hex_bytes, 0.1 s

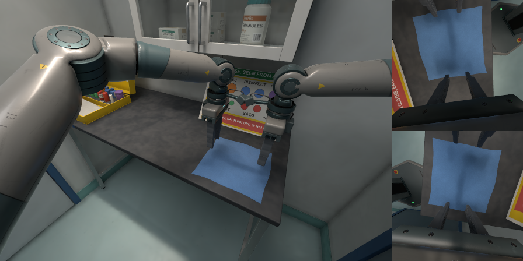R 229 391 385, 0 100 0, 47 0 88, 50. L 67 392 471, 0 100 0, -48 0 -88, 50. Base. Head -2 36. Camera 478, 0 59 81, 100 0 0

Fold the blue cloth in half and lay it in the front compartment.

7F78038818008008009B78037EC8868008008009B9800800800800800
